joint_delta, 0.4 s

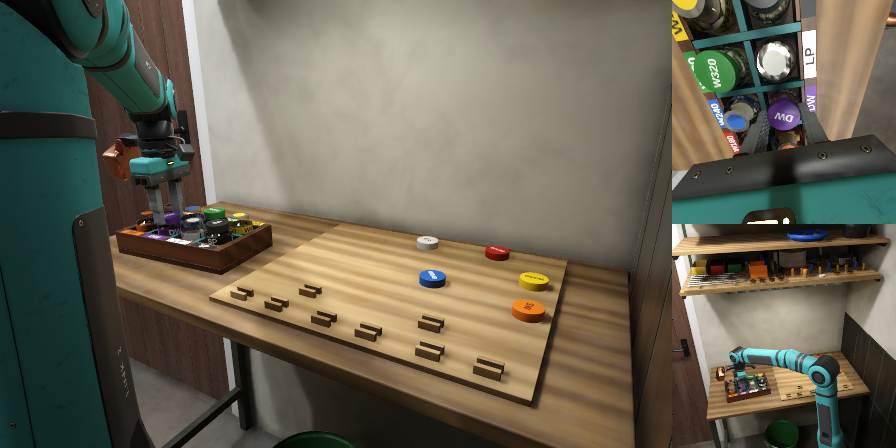R joints -41 2 104 0 74 -55, 523 394 82, 1 0 -100, -100 -10 -1, 42. Camera -65 -295 331, 84 44 -31, 46 -89 -2

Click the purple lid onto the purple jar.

R500499493500510500490
